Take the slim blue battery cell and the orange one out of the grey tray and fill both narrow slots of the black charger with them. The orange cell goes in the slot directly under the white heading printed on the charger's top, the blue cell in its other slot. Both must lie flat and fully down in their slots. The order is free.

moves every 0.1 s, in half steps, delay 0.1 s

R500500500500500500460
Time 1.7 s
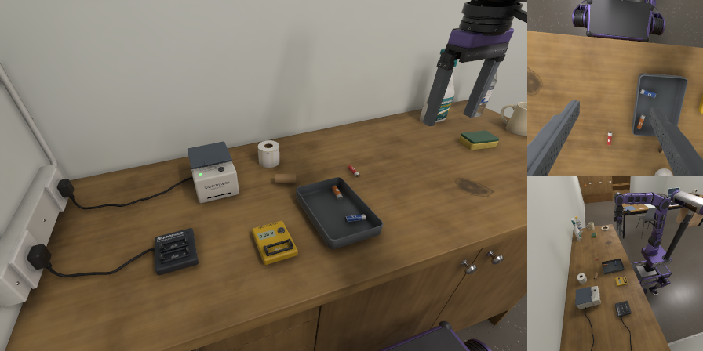C537 R580561368500600500405500470080e605513285

R491512505500502500460
R480530516502502500460
R465550529502504500460
R457564536502506500471
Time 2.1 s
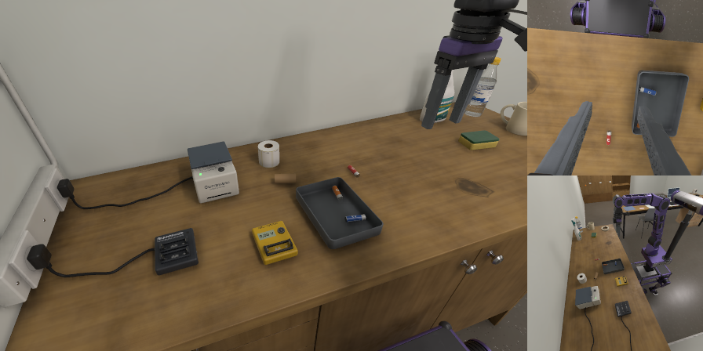C537 R576567371500600501404500472038e603513288

R450574542504506500500
R448576543504506500500
R448574543504506500500
R448576543504506502500
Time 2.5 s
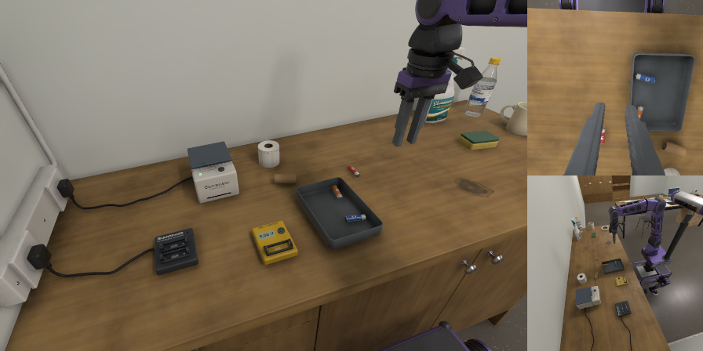C537 R565583381500600503403501476023e597516297

R448576543504506502500
R448576543504508500500
R450576544504508500500
R452576542506506503500
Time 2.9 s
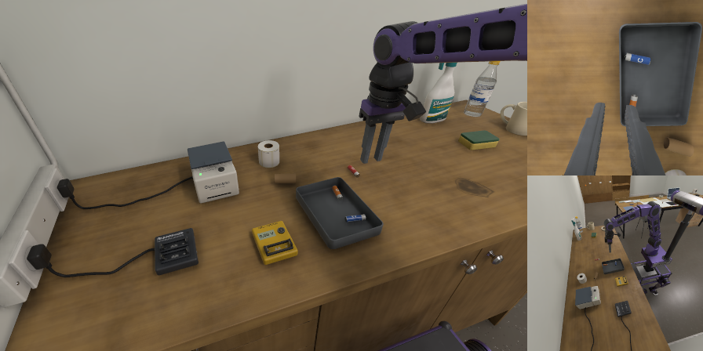C537 R554599390500600505402501481023e589521308

R454578540504504502500
R457578534504504500500
R465566529504504500500
R476548520504504502500
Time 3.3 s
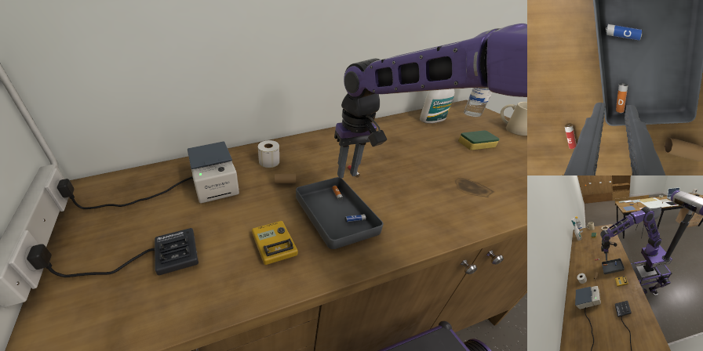C537 R545615398500600508401501484023e582527317

R489528511
hold
hold
R500502500
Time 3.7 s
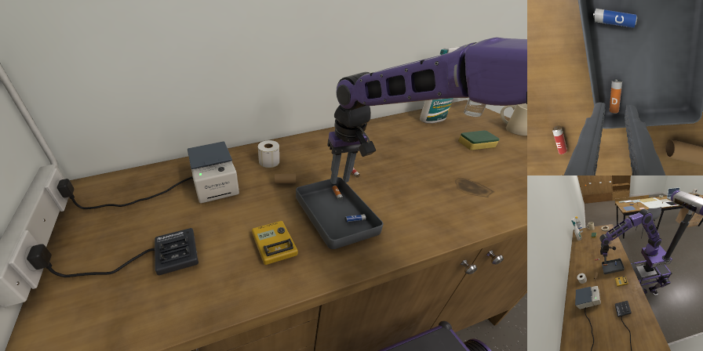C537 R543619399499600509401500486023e581529319

R498514500
R496528500
R498538500
R500540500
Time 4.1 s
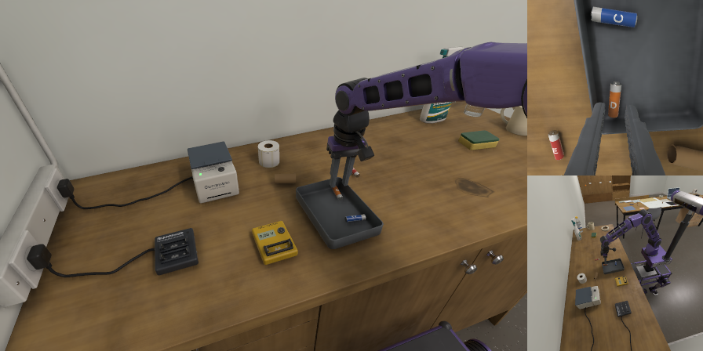C537 R543624399499600509401500486023e580530320

R500534500
R500524500
R500512500
hold
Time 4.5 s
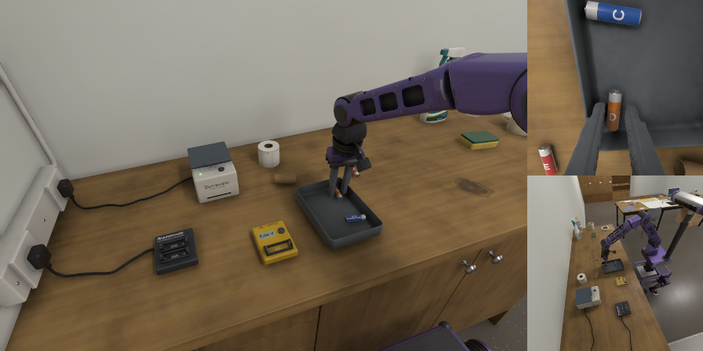C537 R543630399499600509401500486023e579531322

hold
R500500500500498500477
hold
hold
hold
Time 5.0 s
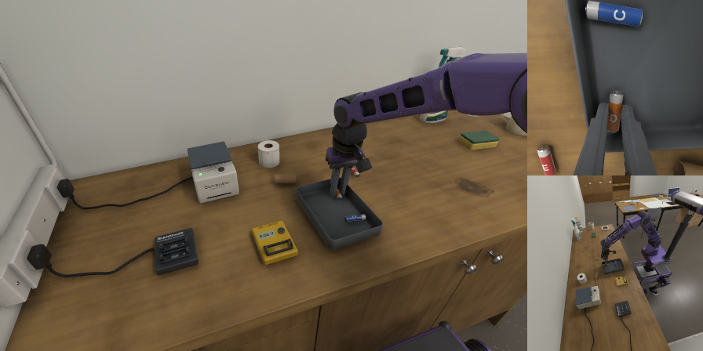C537 R543630399499600509401500485013e579531322

hold
hold
R500466500
R494434499
R471418489500488500500
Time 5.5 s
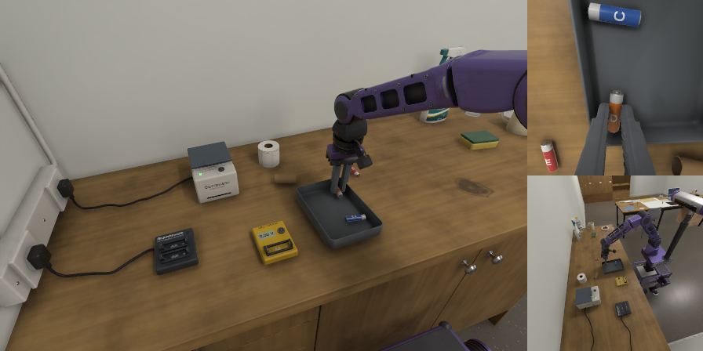C537 R542623399498600509401500485013e580530320

R442428475500472500500
R417454462502460502500
R403484457504454504500
R396498454506450505500
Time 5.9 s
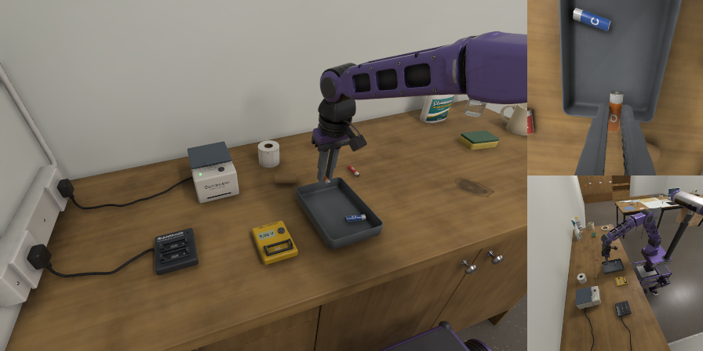C537 R526613392495599509409499459013e578528316

R396500452506448505500
R396500452506448503500
R396500454508450503500
R394500452508450503500
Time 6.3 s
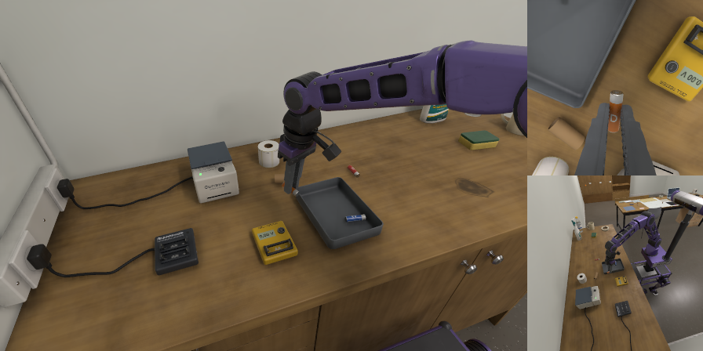C537 R504612382489599511431500428013e572530315

R396500452508450503500
R396500454510450503500
R396498454510450503500
R394500452512450503500
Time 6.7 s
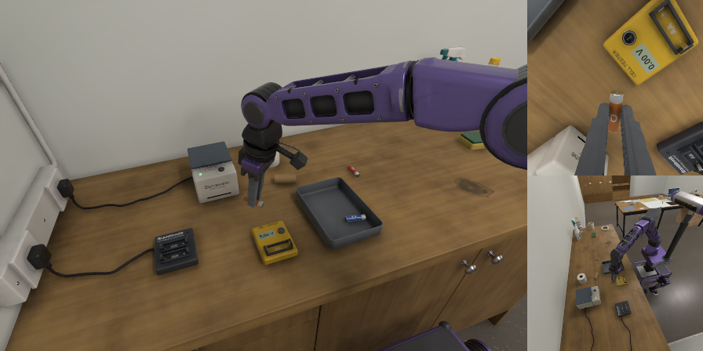C537 R481612372483598512462505408013e563536315

R396500452512450503500
R396498452512452503500
R396500454512452503500
R398502455514452503500
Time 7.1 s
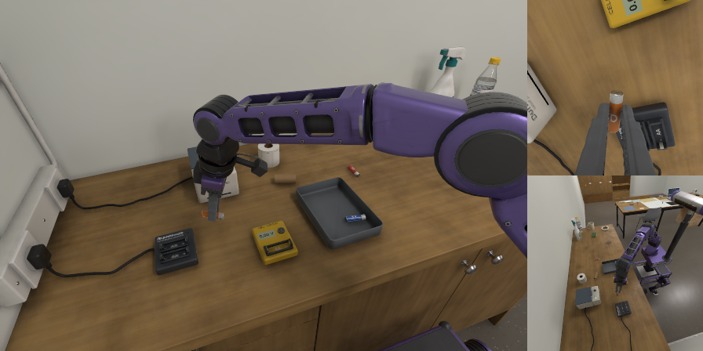C537 R459612362477596514497513401013e552545315

R403500457514454501500
R423500467512464501500
R446502477508476501500
R475500490504488502500
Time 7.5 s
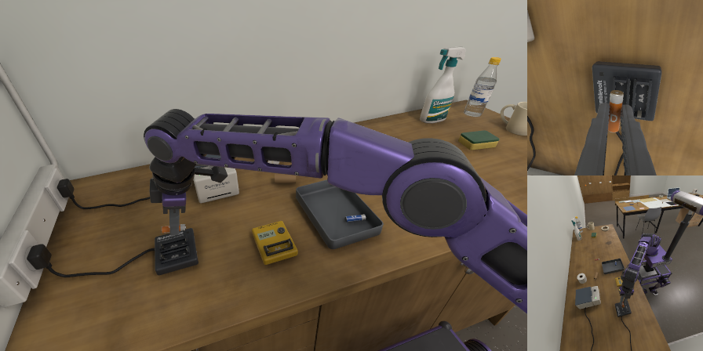C537 R442612354473595515524521405013e541556313

R490500495
hold
R500498500
R500502502
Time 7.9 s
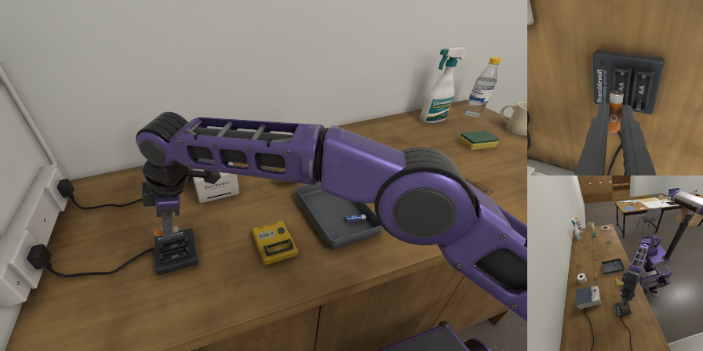C537 R441612354472595515525522406013e540557312

R500514502
R500528502502500500500
R502534504
R502534504502500500500
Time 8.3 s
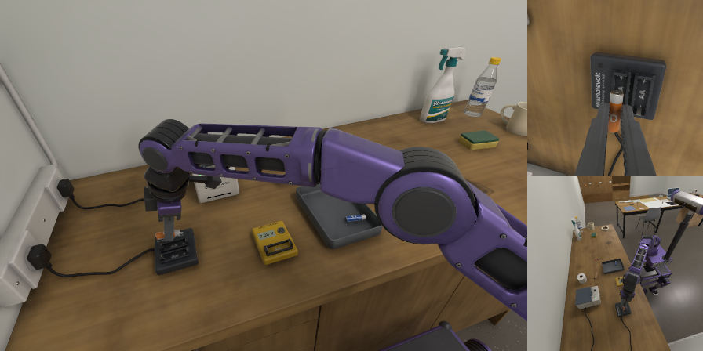C537 R441617354472595516525523406013e541556313

R502528502502500500500
R500520500
R502510500
R504506502500500498500
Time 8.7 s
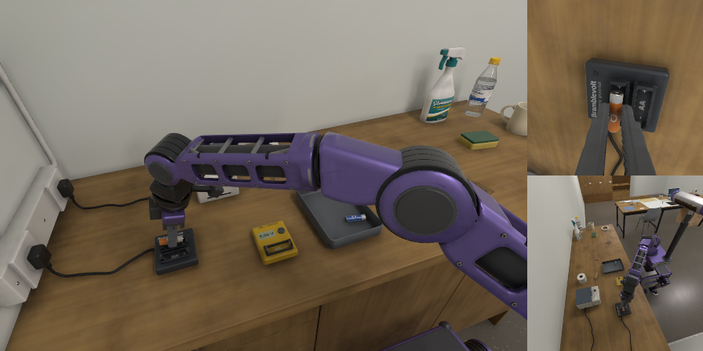C537 R441622355472595517525524406013e541556313

R504504502505500486500
R500508500508500475500
R500506498506500478500
hold
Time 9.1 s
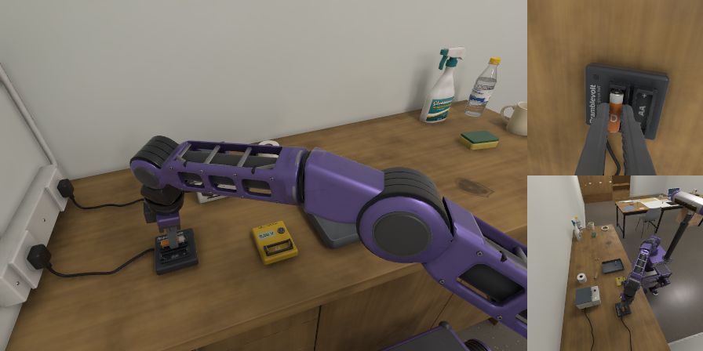C537 R442622355484597520528524407013e534566311

hold
hold
R500502500500500500514
R498502500500500500504
hold
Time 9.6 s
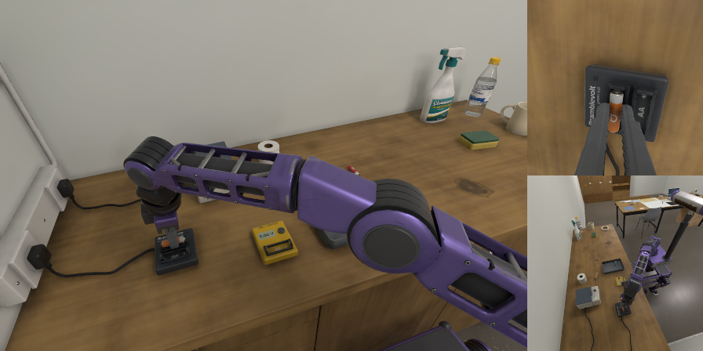C537 R442623355485597520528524407024e533567310

R500500500
R496492498
R485480493502500504500
R481480490
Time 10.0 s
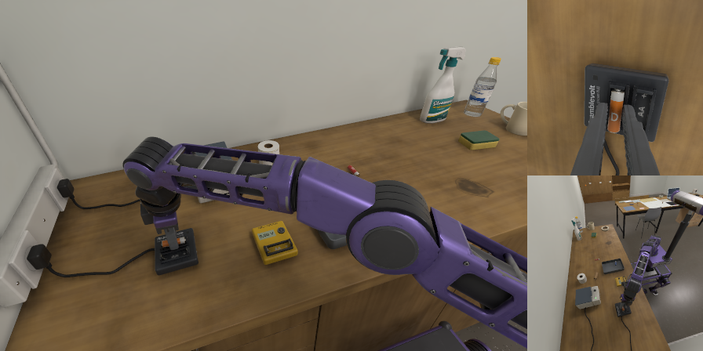C537 R441621355484597520528524407017e533568310

R490488495502500502500
hold
hold
R500500500500500500483
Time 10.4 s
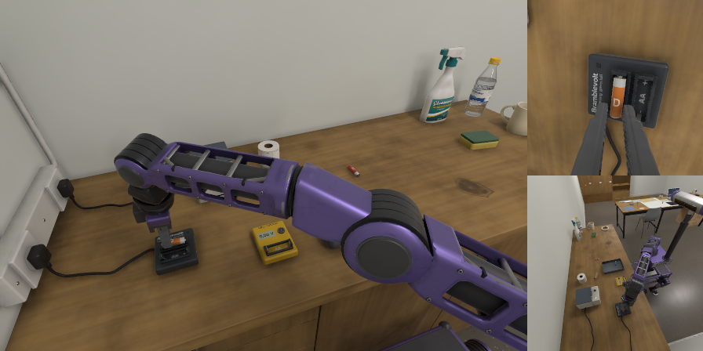C537 R439619354483596521528526407017e532570309

hold
hold
hold
R500504500
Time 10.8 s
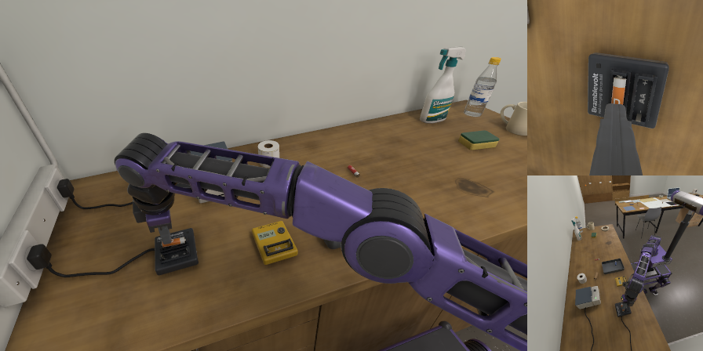C537 R439619354483596521528526407000e532570309

R500512500
R500516500
R500518500
R500516500
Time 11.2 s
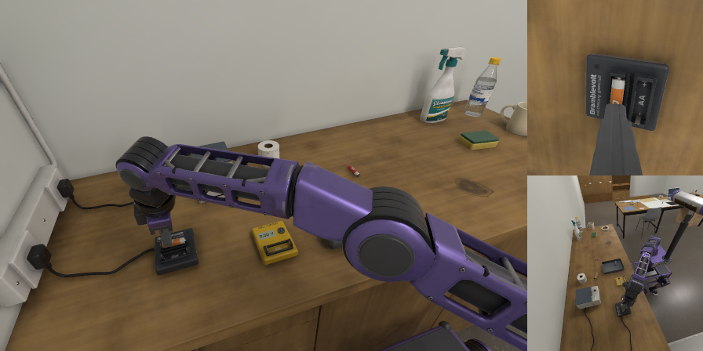C537 R439621354482596522528526407000e532569309

R500510500
hold
hold
R508486499
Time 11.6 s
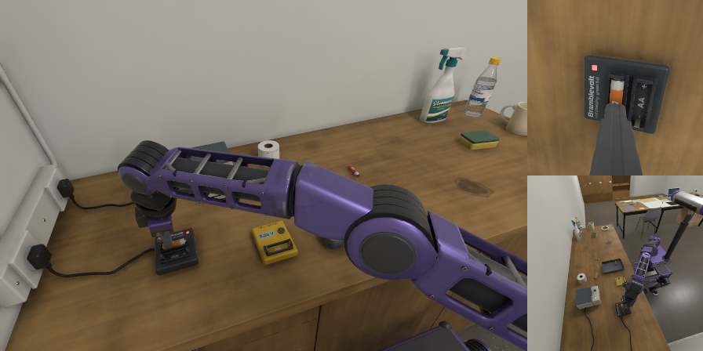C537 R439622354482596522528526407000e532568309

R520464500498500500532
R549448508496502500500
R577454519494504497500
R598470523494506495500
